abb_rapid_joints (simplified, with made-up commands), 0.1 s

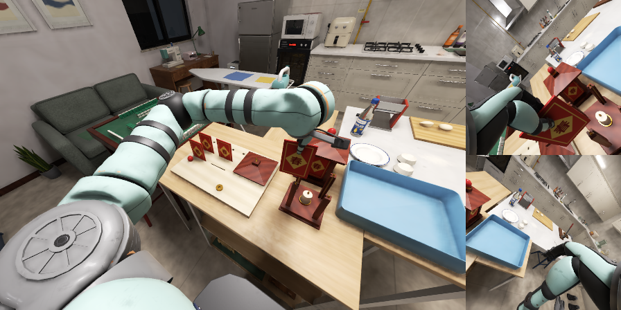R joints 93 103 -48 131 -129 120 -146, 379 -323 427, -1 0 -100, 92 -40 -1, 81, tips 13 -10 103, 18 89 104, 3 90 105. L joints 90 50 -61 116 97 -118 124, 498 80 308, 6 1 -100, -100 -6 -6, 0, tips 13 -32 105, 18 -44 106, 3 -45 105. Torso joints 258. Base. Head 33 38. Camera 123 46 610, 59 43 -68, 54 -84 -6
T_ROB_R: MoveAbsJ [93.0,102.8,-47.6,130.7,-129.2,119.7,-146.3], v10, fine, tool0;
T_ROB_R: g_MoveTo 80.6;
T_ROB_R: Set_thumb [12.6,-10.3,103.3];
T_ROB_R: Set_index [17.8,89.0,104.3];
T_ROB_R: Set_middle [3.4,89.6,105.3];
T_ROB_L: MoveAbsJ [89.6,49.6,-61.0,115.6,97.0,-118.1,123.5], v10, fine, tool0;
T_ROB_L: g_MoveTo 0.1;
T_ROB_L: Set_thumb [13.2,-31.9,104.6];
T_ROB_L: Set_index [18.0,-44.5,105.6];
T_ROB_L: Set_middle [3.4,-44.6,105.2];
Set_torso [258.4];
Set_base [0.0,0.0,0.0];
Set_head [32.8,38.0];

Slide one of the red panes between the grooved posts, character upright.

T_ROB_R: MoveAbsJ [93.1,102.8,-47.6,130.6,-129.1,119.8,-146.3], v10, fine, tool0;
T_ROB_L: MoveAbsJ [94.3,42.1,-63.9,111.1,98.4,-120.2,128.6], v300, fine, tool0;
T_ROB_L: g_MoveTo 0.0;
T_ROB_L: Set_thumb [13.6,-39.8,102.0];
T_ROB_L: Set_index [17.5,-39.5,103.7];
T_ROB_L: Set_middle [3.9,-41.6,104.5];
Set_base [0.0,-0.1,0.0];
Set_head [32.7,37.9];
